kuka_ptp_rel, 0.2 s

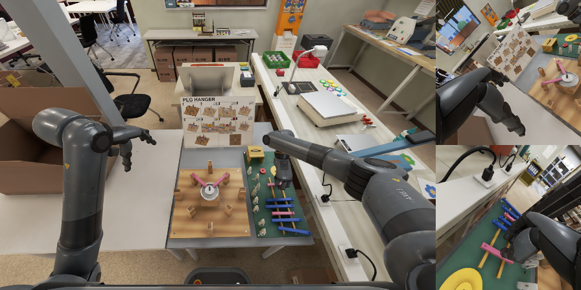R joints 52 40 -73 59 92 -97 -154, 507 -298 62, 0 1 -100, -100 -1 0, 19, tips 17 29 124, 25 64 124, 6 65 125, -13 40 67. L joints 6 20 3 140 30 -106 2, 459 253 342, -1 1 -100, -94 34 1, 96, tips 17 13 122, 29 -106 123, 6 -107 125, -18 -107 121. Torso joints 750. Base. Head 0 49. Camera 128 -1 759, 66 0 -75, 0 -100 0

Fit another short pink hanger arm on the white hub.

R: PTP_REL {A1 -0.33, A2 -1.70, A3 -0.27, A4 -3.06, A5 -0.61, A6 0.73, A7 -1.56}
R: GRIP(18.7)
L: PTP_REL {A1 0.02, A2 0.00, A3 -0.11, A4 0.05, A5 -0.08, A6 -0.03, A7 0.07}
